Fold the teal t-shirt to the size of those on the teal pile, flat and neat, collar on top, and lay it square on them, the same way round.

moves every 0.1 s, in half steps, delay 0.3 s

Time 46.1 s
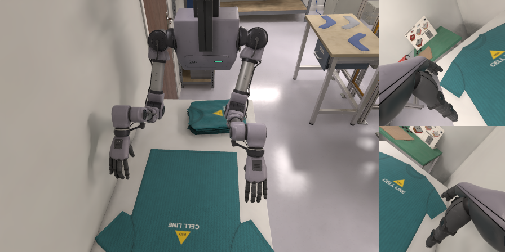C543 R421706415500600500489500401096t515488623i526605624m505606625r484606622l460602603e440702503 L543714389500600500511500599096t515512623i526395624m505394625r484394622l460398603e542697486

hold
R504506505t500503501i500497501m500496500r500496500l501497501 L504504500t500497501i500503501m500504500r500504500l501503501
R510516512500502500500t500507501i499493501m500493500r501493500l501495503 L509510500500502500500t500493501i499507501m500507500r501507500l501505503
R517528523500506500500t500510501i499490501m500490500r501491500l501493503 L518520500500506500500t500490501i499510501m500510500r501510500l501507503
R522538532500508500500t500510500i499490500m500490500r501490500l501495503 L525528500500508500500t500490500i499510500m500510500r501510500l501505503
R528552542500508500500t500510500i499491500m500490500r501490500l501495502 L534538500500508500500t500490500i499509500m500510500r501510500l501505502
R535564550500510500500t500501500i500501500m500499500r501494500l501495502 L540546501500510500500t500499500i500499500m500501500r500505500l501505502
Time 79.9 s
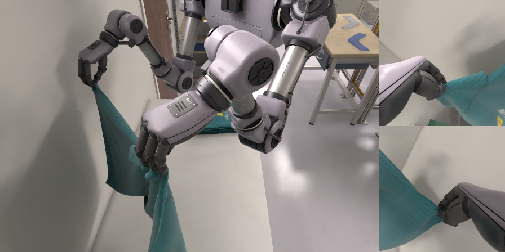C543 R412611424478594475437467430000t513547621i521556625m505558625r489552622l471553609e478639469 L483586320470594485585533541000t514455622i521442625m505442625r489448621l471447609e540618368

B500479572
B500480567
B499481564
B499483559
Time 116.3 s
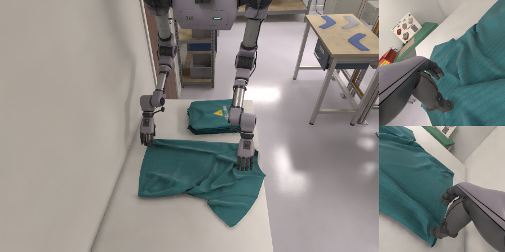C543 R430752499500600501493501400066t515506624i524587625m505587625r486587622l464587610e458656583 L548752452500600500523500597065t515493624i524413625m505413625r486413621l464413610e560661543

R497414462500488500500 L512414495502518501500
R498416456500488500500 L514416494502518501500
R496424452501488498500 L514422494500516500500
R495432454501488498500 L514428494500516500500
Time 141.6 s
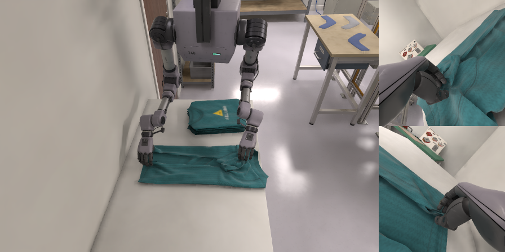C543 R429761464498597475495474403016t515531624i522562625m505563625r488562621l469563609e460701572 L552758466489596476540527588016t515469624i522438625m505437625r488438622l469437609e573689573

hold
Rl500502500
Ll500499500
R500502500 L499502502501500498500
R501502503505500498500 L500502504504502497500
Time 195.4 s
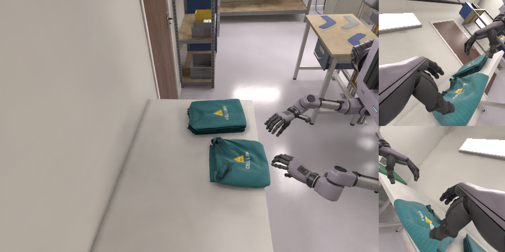C543 R597736484440568458444427461076t514502624i525592625m505592625r485592622l462592608e718716508 L591736428451568554546573450076t515498624i525408626m505408625r485407622l462408608e704716380

R505540491490504515500 L506540506514496512500
R503536495490504515500 L504536505514496512500
R505536496490506515500 L505536503511494513500
R505536496491506513500 L505534503511494513500
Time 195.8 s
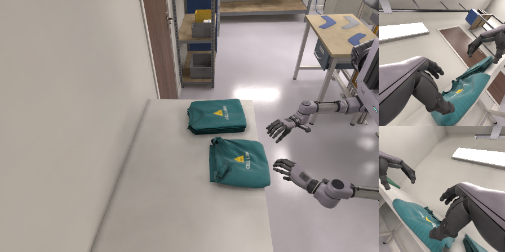C543 R598745482431557456452418470076t514502624i525592625m505592625r485592622l462592608e720715512 L593745430442557558540582459076t515498624i525408626m505408625r485407622l462408608e704715375

R503534495493504514500 L504532505512496511500
R500530496493504512500 L503530504511496510500
R500528496493504512500 L502530505509496509500
R502528496494502511500 L503528504507496508500
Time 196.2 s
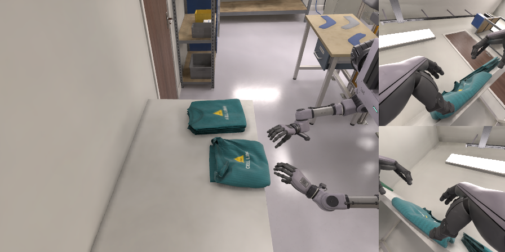C543 R599752481423546456460411477076t514502624i525592625m505592625r485592622l462592608e717716514 L593752431435546560534589469076t515498624i525408626m505408625r485407622l462408608e701716373

R501526498495502509500 L502524501507498508500
R501524498494504508500 L499522502507498508500
R501522498494504508500 L501524503505498507500
R501520498496502507500 L501522503506498506500
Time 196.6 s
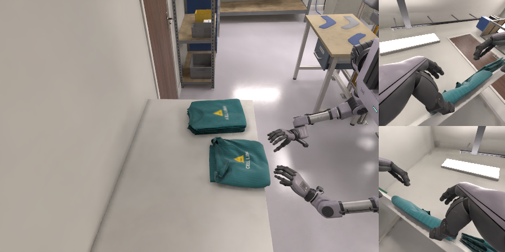C543 R599758480418537456467407482076t514502624i525592625m505592625r485592622l462592608e712718512 L594758432430538560529593476076t515498624i525408626m505408625r485407622l462408608e697718375

R501512498
L500504500502498501500
R500500500500500500500
hold
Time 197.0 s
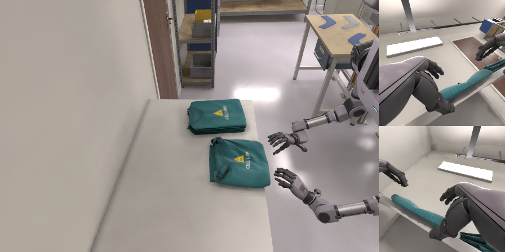C543 R599762480415531457472405486076t514502624i525592625m505592625r485592622l462592608e707720511 L594762432427531561524595481076t515499624i525408626m505408625r485408622l462408608e692720378

R497500501 L499500502
R490500502 L490500502
R483500502 L483500502
R477500501 L478500502
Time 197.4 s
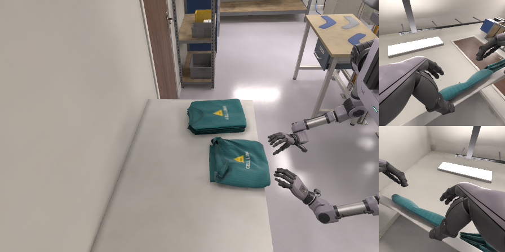C543 R599762480415531457472405486076t514502624i525592625m505592625r485592622l462592608e706720510 L594763432426531560524595481076t515498624i525408626m505408625r485407622l462408608e691720378

R477500501 L478498504
R477500501 L478498504
R476500503 L478500504
R474500502 L476500503497500501500
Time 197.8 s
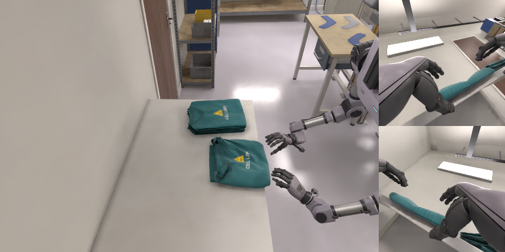C543 R595762480415531457472405486076t514502624i525592625m505592625r485592622l462592608e703721510 L590763432427531560524595481076t515498624i525408626m505408625r485407622l462408608e689721378

R474500502 L475498505
R474498502 L476498503
R474498502 L476498503
R476498503 L478500504
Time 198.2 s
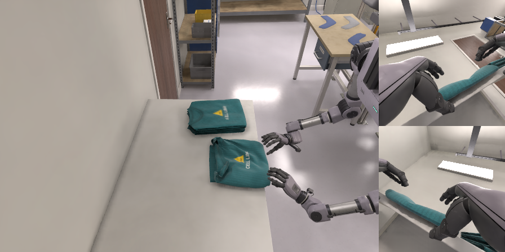C543 R590762481415531457472405486076t514502624i525592625m505592625r485592622l462592608e699721511 L585762433426531560524595480076t515498624i525408626m505408625r485407622l462408608e685722379

R478500502 L480500503
R486500501 L486498501
R490498502 L488496501
R496494500 L493492501
